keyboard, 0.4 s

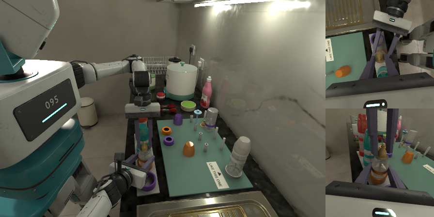R -60 531 490, 32 37 87, 94 1 -34, 54. L -62 463 493, 4 95 -30, -99 1 -12, 34. Base. Camera 589, 1 51 86, 100 -3 0

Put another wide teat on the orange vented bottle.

R> x10 L> r13 z4
